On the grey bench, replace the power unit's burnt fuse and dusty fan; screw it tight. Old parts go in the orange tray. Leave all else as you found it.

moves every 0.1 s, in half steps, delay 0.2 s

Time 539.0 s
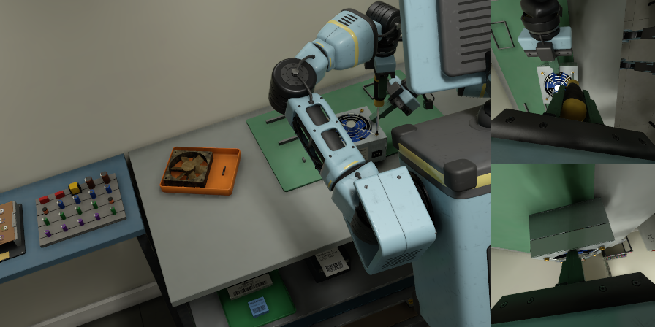C546 R555784558421559481524500403000e666755533 L557748543500600500478500402031e500697492

L494506499500620500500e492516501
L494506501500620500500
L494506501502618500500
L494506501502610500500
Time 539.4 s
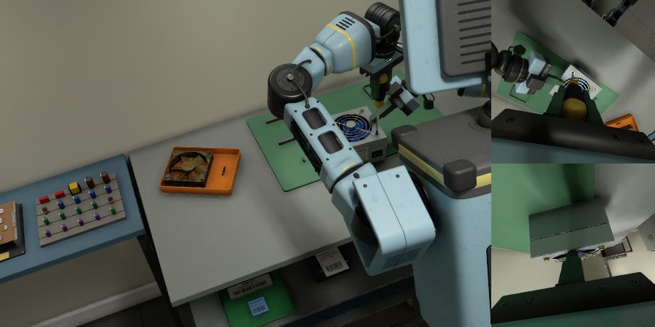C546 R555784558421559481524500403000e666755533 L556748542500600500410500456031e498700493

L493506503500570500500
L497506504500528500500
hold
hold
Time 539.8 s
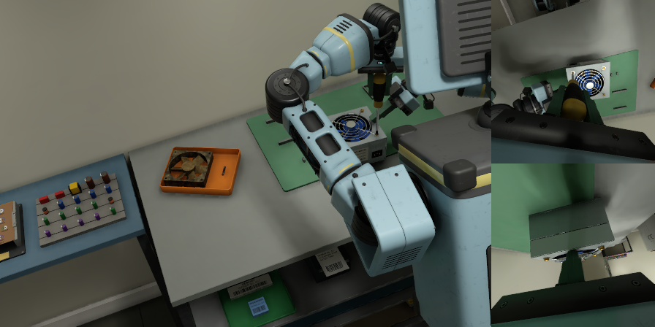C546 R555784558421559481524500403000e666755533 L556748542500600500401500517031e497703493

L498500502
L497496504500492500500e499490496
L499496504500452500500e503482496
L504496503500408500500
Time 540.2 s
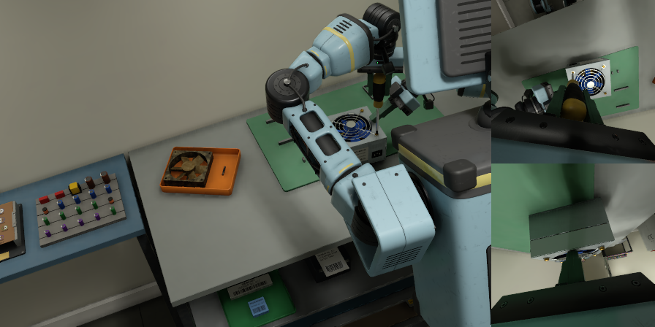C546 R555784558421559481524500403000e666755533 L556748542500600500402500518031e497702493

L506500503500386500500
L505500505500384500500
L503500507500382500500
L501500506500382500500e507480497
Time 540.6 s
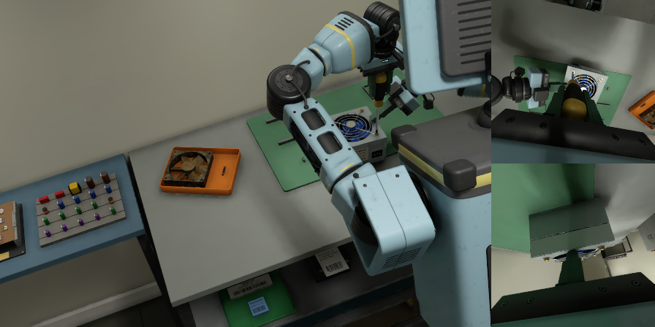C546 R555784558421559481524500403000e666755533 L556747542500600500408500461031e498699492

L501500506500382500500
L501500506500384500500
L501502506500382500500
L499500508500382500500e507480495
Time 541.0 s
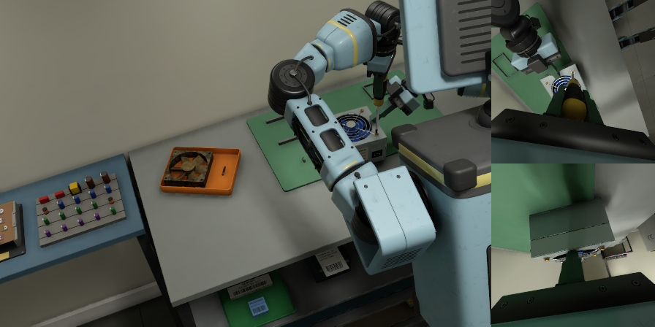C546 R555784558422559481524500403000e666755533 L557747543500600500471500404031e500696492

L497500508500384500500e505478493
L495500505500382500500e505478493
L493500505500382500500
L493500505500382500500
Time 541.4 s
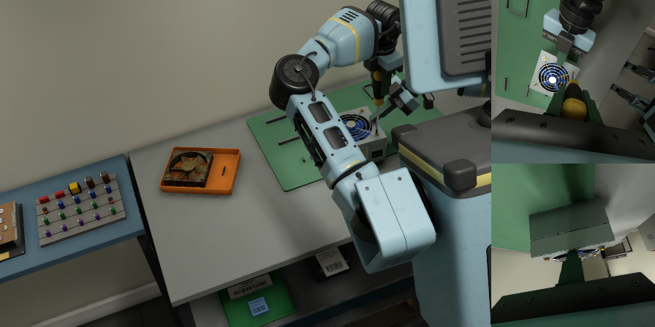C546 R555784558421559481524500403000e666755533 L557747544500600500556500417031e501692491

L493500503500382500500e504474488
L496500501500382500500
L496500499500384502500
L494502497500384500500
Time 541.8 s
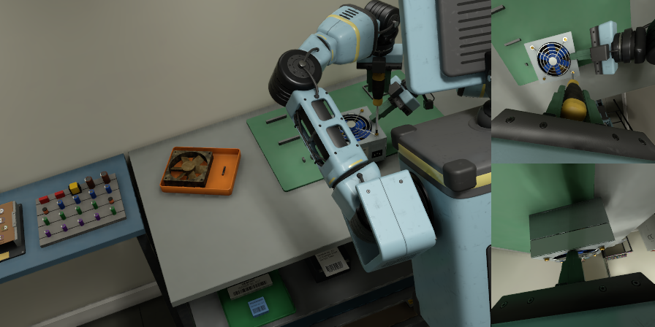C546 R555784558421559481524500403000e666755533 L555747545500600500600500492031e502687490

L496500497500382500500e508472487
L496500497500382500500
L498500498498384500500
L498502498498392500500e516472488
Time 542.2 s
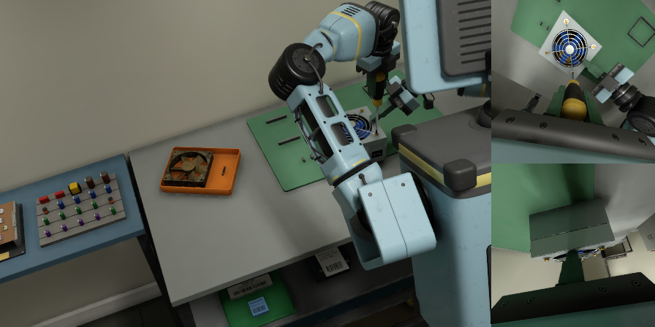C546 R555784558421559481524500403000e666755533 L555747544500600500570500572031e504682487

L498506500500432500500
L498508500500482500500
L499508504500540500500
L499508506500584500500
